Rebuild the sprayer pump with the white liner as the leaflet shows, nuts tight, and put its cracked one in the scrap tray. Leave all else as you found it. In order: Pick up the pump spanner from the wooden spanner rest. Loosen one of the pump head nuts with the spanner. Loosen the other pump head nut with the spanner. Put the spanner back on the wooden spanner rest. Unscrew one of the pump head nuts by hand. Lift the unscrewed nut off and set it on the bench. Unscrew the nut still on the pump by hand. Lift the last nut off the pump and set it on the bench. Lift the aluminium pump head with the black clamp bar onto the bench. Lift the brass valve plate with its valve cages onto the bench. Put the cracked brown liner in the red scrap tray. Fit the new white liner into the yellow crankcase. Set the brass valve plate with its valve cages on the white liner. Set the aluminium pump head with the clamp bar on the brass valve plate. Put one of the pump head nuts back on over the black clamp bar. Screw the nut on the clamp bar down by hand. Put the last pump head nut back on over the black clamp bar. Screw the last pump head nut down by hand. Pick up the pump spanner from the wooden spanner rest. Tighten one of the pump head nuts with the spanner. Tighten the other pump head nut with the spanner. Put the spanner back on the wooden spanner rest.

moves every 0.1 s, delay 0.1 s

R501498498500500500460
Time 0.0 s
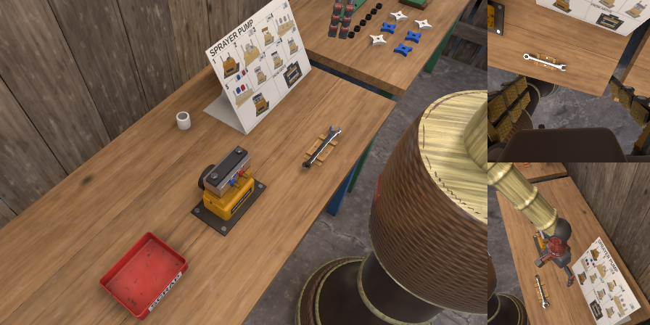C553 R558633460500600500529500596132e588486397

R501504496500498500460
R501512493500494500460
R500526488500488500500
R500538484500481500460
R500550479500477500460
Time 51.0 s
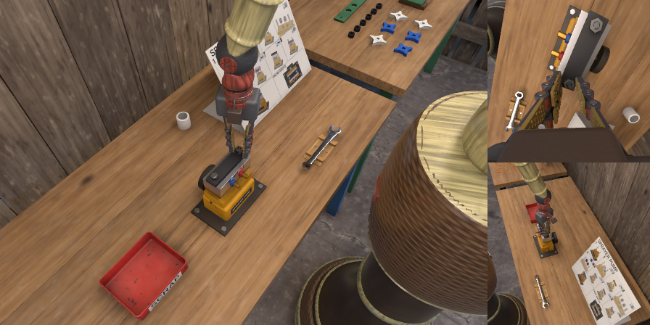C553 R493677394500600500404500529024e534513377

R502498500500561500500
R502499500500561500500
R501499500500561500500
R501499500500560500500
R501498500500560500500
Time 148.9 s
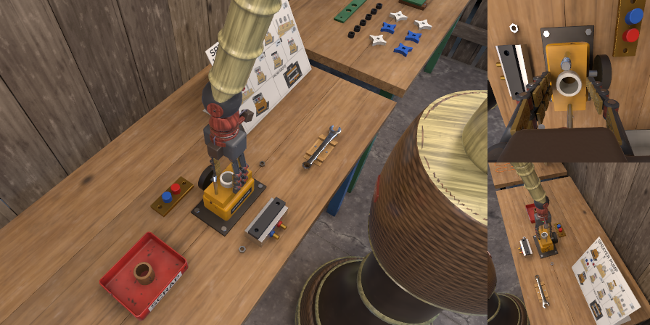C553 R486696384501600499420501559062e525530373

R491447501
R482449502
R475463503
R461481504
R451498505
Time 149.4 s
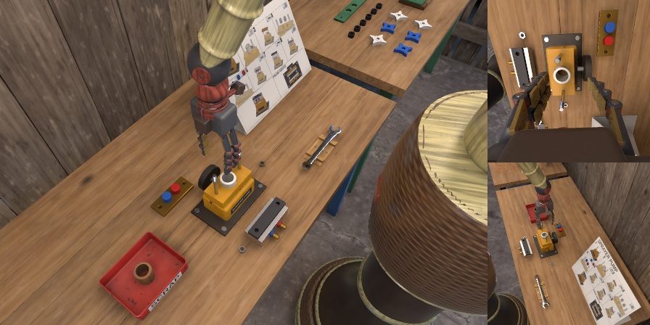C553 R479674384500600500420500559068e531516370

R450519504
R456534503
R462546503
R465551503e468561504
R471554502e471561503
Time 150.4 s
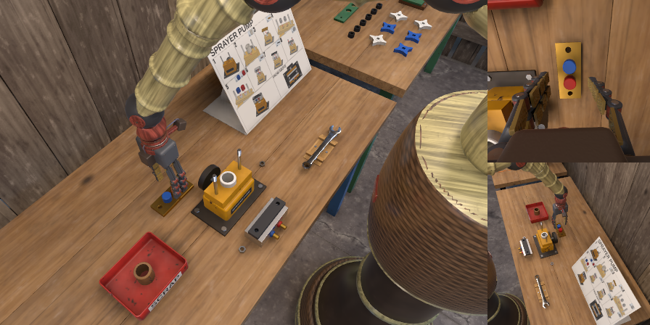C553 R444709387502600499420502559068e509557371

hold
hold
R501499501
hold
R501500501
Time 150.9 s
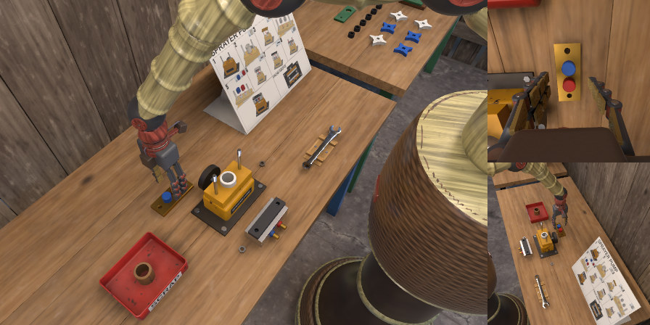C553 R444710387501600499420501559068e509558371

R501505500
R501511499
R501513499
R501513500
R501512500
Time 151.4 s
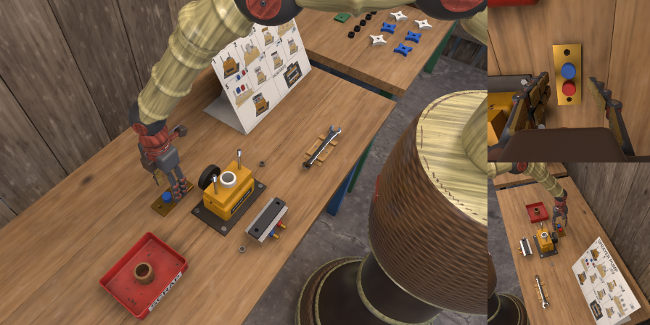C553 R444714386501600499420501559068e508562371

R502512500
R502511500
R502510501
R501506501
hold
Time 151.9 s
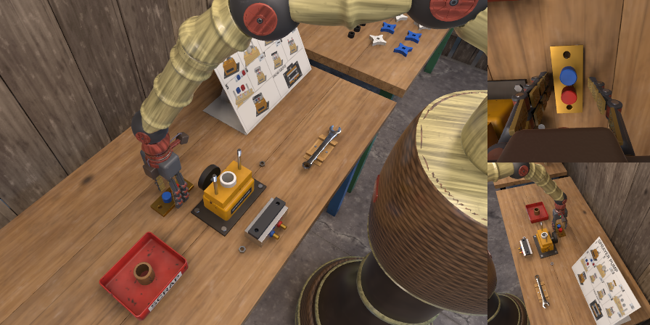C553 R444721386501600499420501559068e507568372

hold
R502498500500500501460
R502498500500500501460
R502498500500500500460
hold
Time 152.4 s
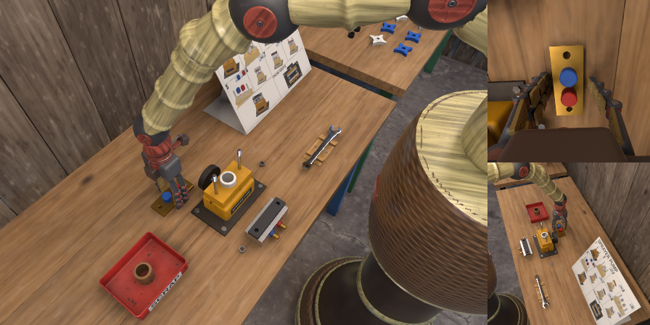C553 R444722386500600499420500559068e507569372

hold
R501498501500500500460
R501498501500500500460
R501498501500500500490
R501498501500500500490
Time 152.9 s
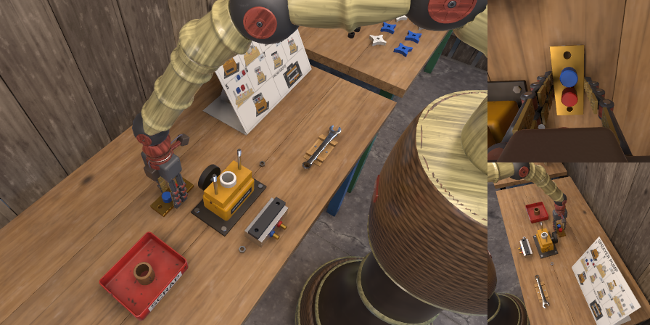C553 R444722386501600499420501559051e507569372

R501498501500500500490
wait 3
R501498500
hold
hold
R501488500
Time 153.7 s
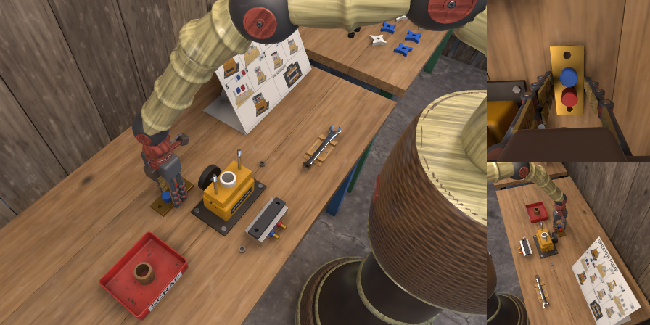C553 R444722386501600499420501559051e507569371

R501478500
R501466501500500501500
R504459501
R507452501
R511447501
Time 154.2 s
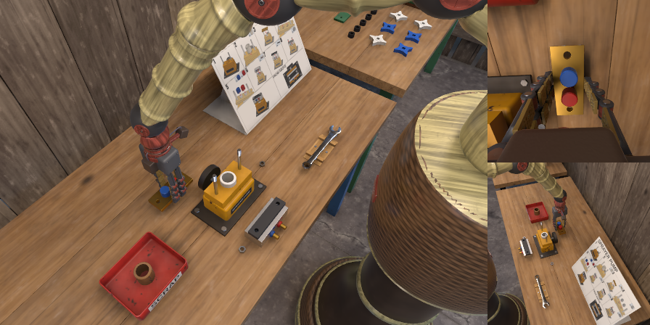C553 R445712386500600499420500559051e509559371

R518446500
R524447500
R529449500
R534452499
R535455499
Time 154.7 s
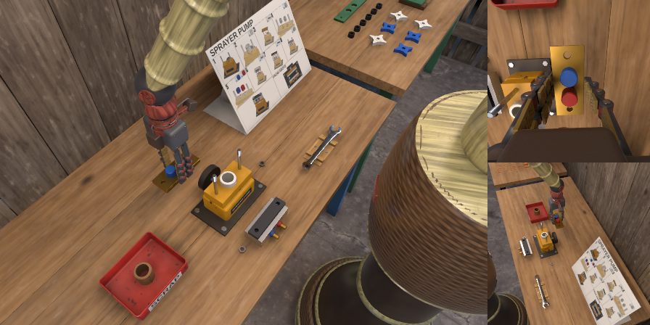C553 R454688386500600500420500559051e517534370

R535459499
R536469499
R540481498
R545492498
R544495499
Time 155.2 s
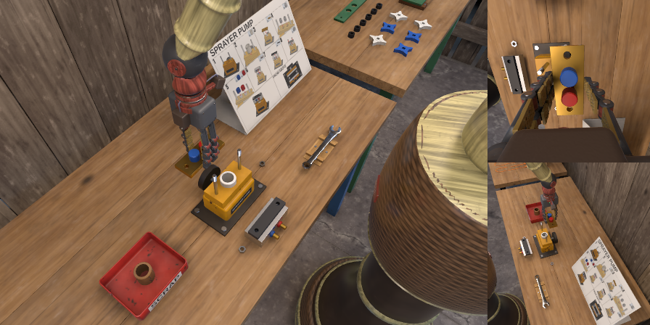C553 R472672385500600499420500559051e529515369

R534501499
R520504499
R508504500
hold
hold
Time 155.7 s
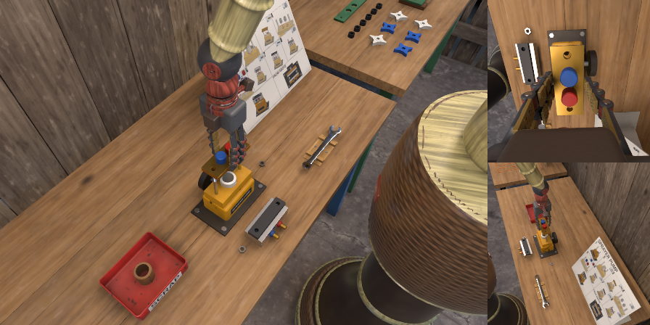C553 R485674384500600499420501559051e534512370

hold
R502496500
hold
hold
R502499499
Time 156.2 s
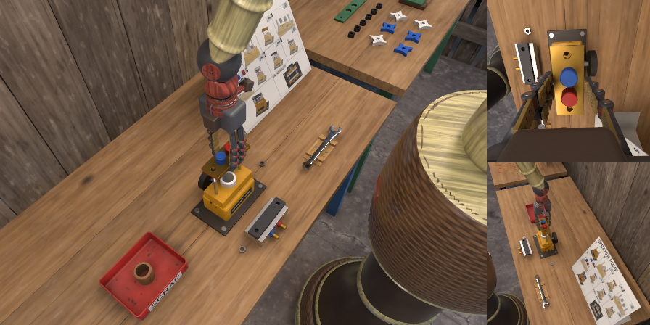C553 R485674384500600499420501559051e534512370

R503501498
R503502498
R502501500
R502502500
R502503501
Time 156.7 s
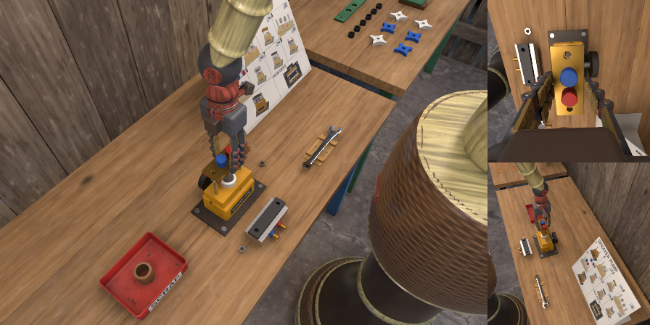C553 R486676384500600499420501559051e533513370

hold
hold
hold
R501496500
hold
R501501500
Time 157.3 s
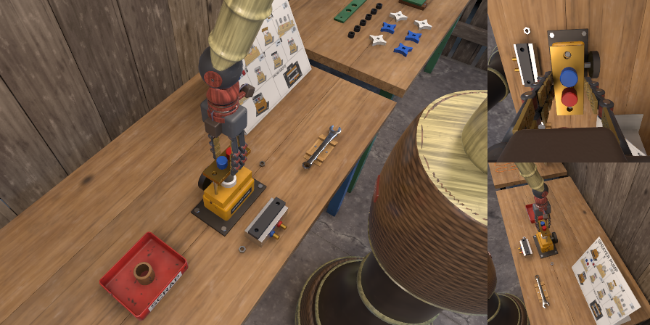C553 R486677384500600499420501559051e532515370

R501509500
R502517500
R502521500
R502521501
R502520501
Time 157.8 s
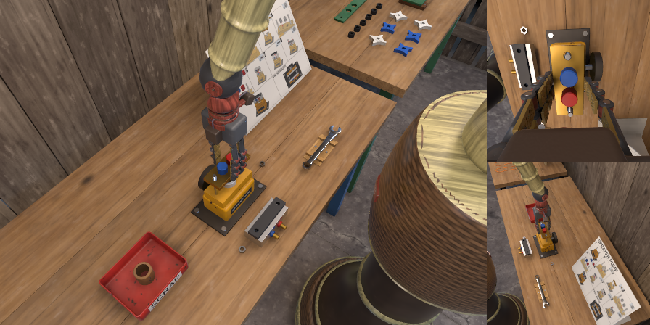C553 R486684384500600499420501559051e529520371

R502516500
R501511500
R501505500
hold
hold
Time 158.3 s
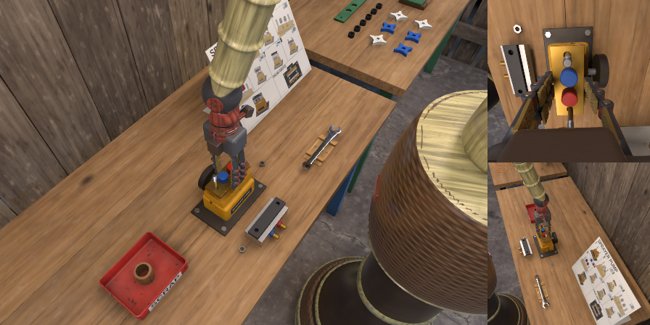C553 R486693384500600499420501559051e525527372

R502500500500500500516
hold
hold
hold
R501498501
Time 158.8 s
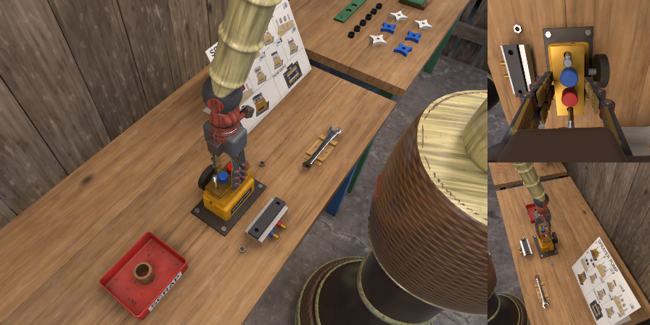C553 R486693384501600499420501559057e525527372

R501498501
hold
hold
R501487500
R502476500500500500504
R505468497
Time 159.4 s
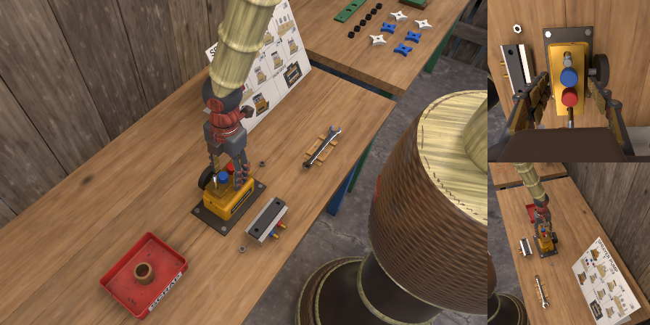C553 R486692384501600499420501559067e526527372

R514471492
R525480482
R536491474
R540502472
R535510475
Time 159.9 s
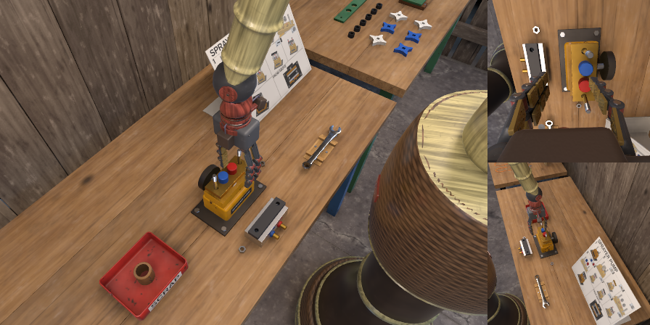C553 R494681377500600500420500559071e533515367

R528526480
R523542484
R519551487
R517551488
R514540491
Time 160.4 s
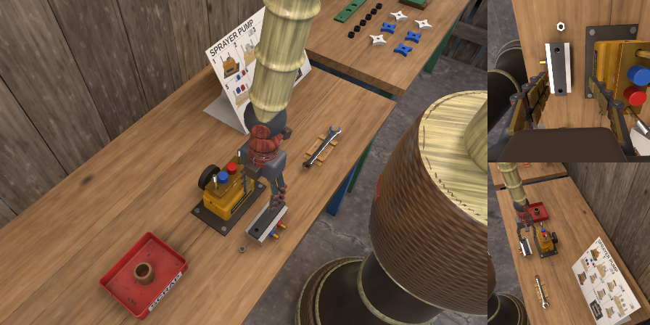C553 R508697367501600500420501559071e528525364

R511527494
R506511497
hold
R500498501
hold
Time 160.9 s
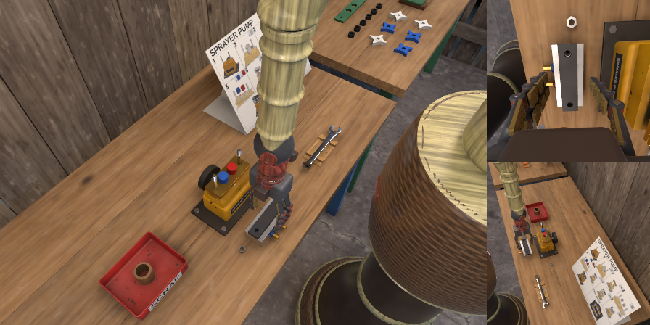C553 R512709364501600500420501559071e525536363

hold
R500506500
R500513500
R501516500
R501513500
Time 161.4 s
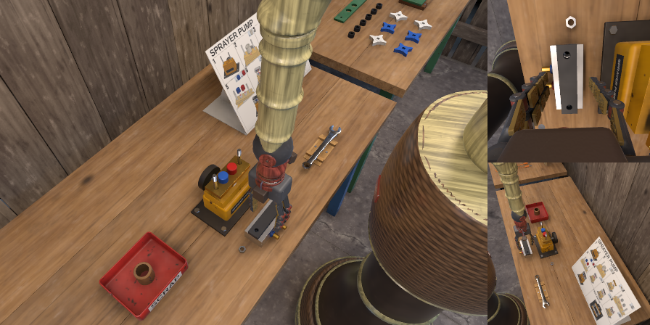C553 R512712364501600500420501559071e524539363

R502507500
hold
hold
R502498501500500501460
R501498501500500501460
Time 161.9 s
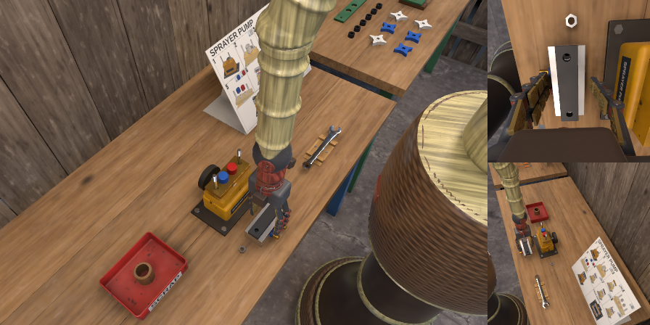C553 R512716364501600500420501559071e524543363

R501499500500500500460
R501499500
hold
R501498501500500500460
R502498501499500500460
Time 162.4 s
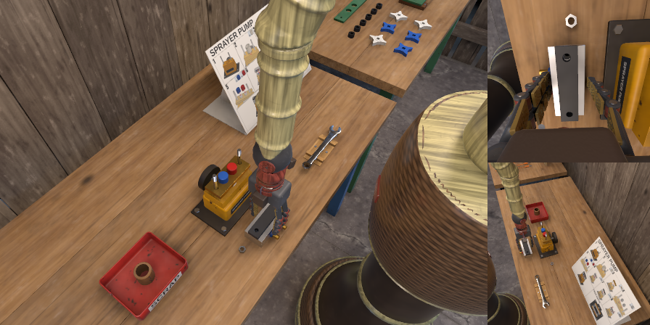C553 R512716364501600500420501559057e524543363

R501498501499500501490
R501498501500500501490
R501498501500500500490
hold
hold
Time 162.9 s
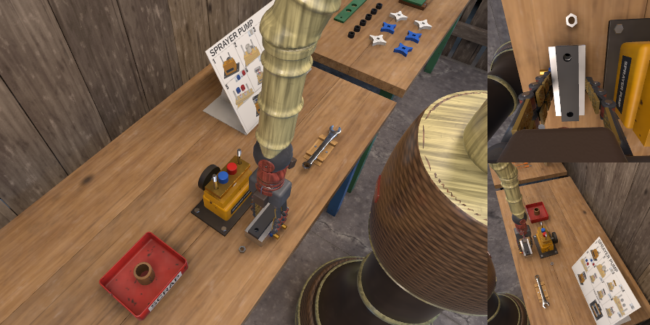C553 R512716364501600499420501559055e526543363

hold
hold
R502498500
hold
R501498500
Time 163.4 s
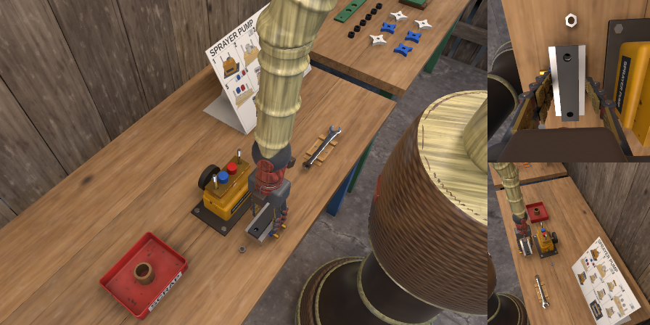C553 R512716364501600499420501559055e525543363

hold
hold
R501488500
R501478501
R499468502
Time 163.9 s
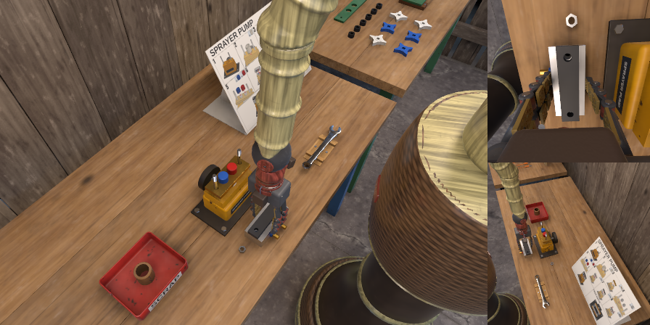C553 R512716364501600499420502559055e525543363

R498461504
R491456508
R485452513
R481450516500500500500
R480448517
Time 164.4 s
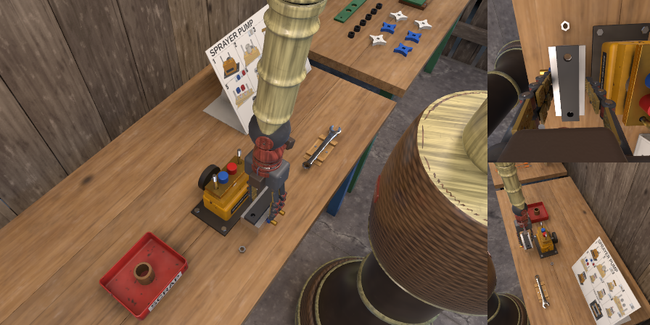C553 R507696368501600499420501559055e532523364

R480448517
R479448517
R478451519
R475455521
R471468524
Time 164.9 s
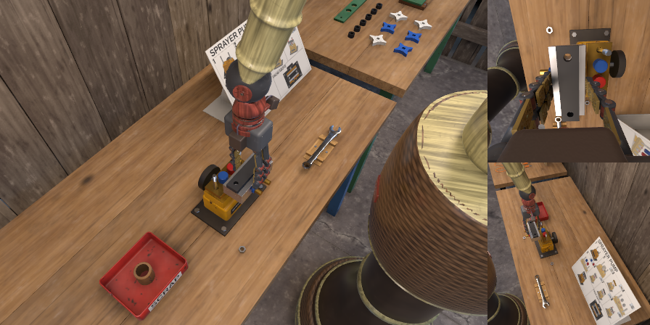C553 R498674375501600499420501559055e539509365

R470481524
R477496519
R487503511
R497503504
R501498501
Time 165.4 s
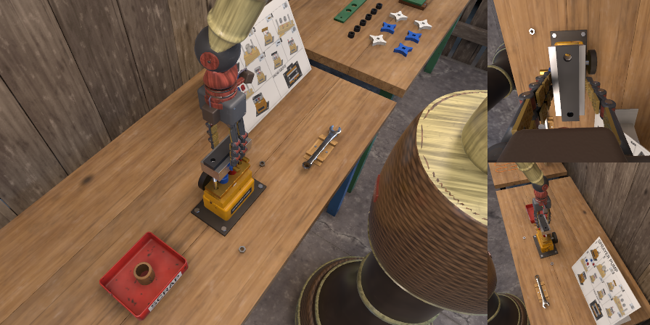C553 R485669384501600499420502559055e537510369

Re489499504
Re488500504
hold
hold
hold
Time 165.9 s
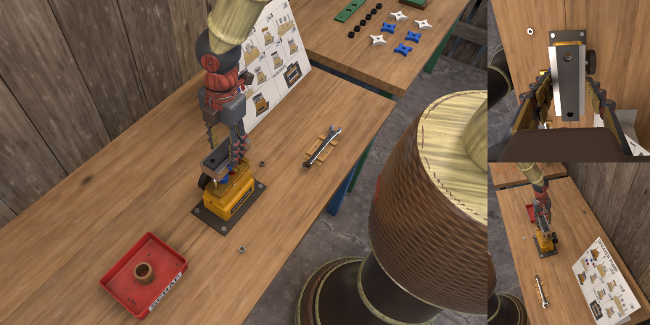C553 R485669384501600499420501559055e536509369

R502497499
R503499498
R503500499
R502501500
R501502501
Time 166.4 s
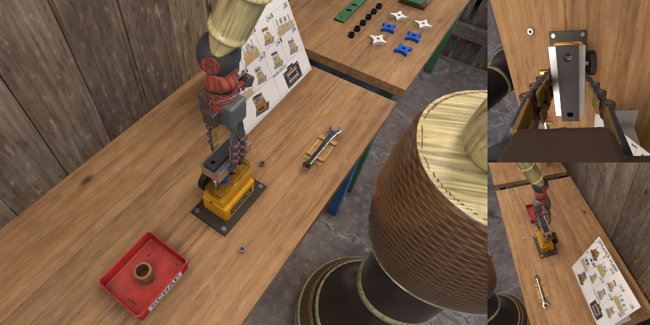C553 R486670384501600499420501559055e535509369

R501503500
hold
hold
hold
hold
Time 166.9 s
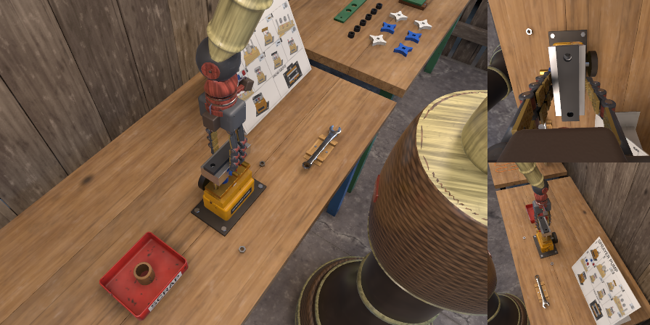C553 R485673384501600499420501559055e534511369

hold
R501506501
R501516501
R502524500
R501522501
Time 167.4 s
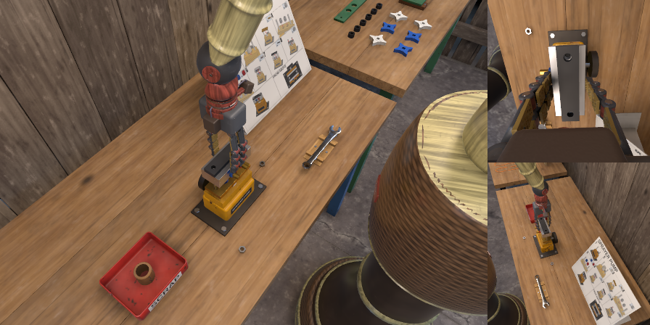C553 R486678384501600499420501559055e531516371

R502516500
R501509500
R502502500
hold
hold
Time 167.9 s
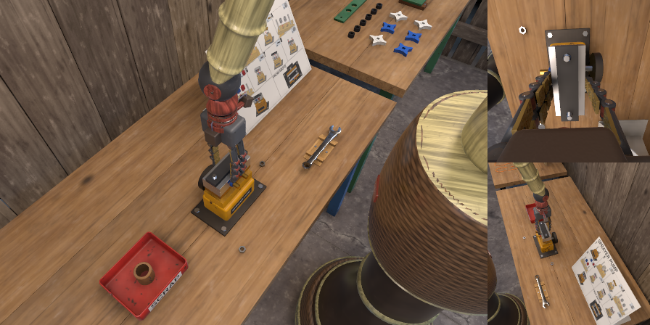C553 R485685384501600499419501559055e529521371

hold
R502501500500500501517
hold
hold
hold
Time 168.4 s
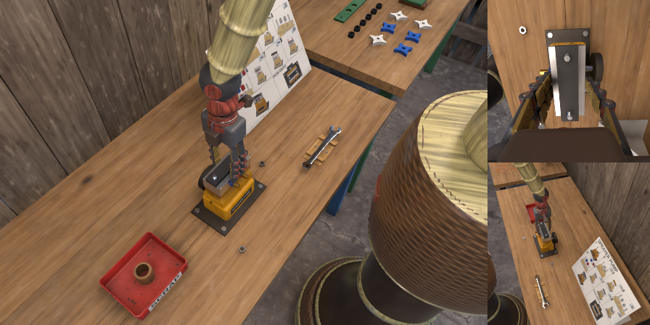C553 R485685384501600499419501559057e528521371

hold
R502500500
hold
hold
hold
hold
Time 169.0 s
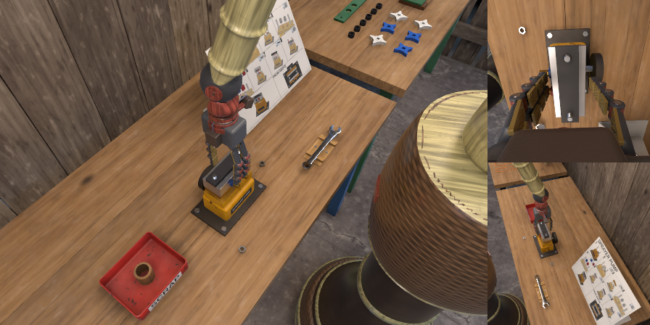C553 R485685384500600499419500559072e528521371

R501487501
R502476500500502500460
R502470494500510500460
R506475486500520499460
R506482477500534499500
R507488470499546500461
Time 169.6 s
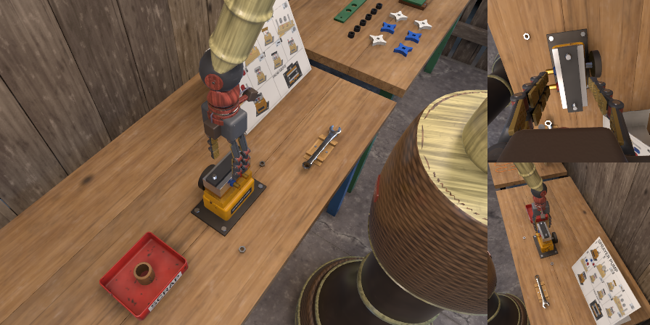C553 R486676381500600500428500570067e533514368

R509493465499554500500
R510496463500557500500
R511504463500558499500
R511514464499557499500
R509526469499549500500
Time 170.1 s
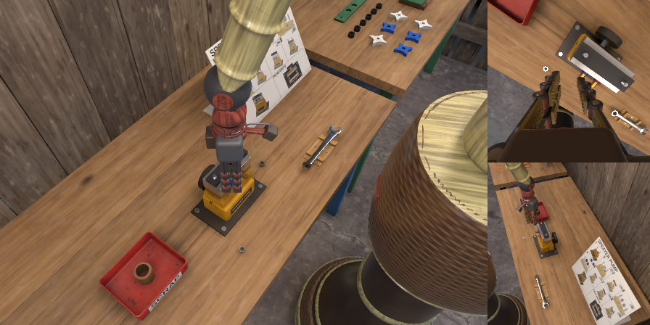C553 R490674364500600500509500600028e534509358

R507537475499540500500
R506550480499533500500
R507560482499529500500
R506562483499526501500
R506558485500524501500
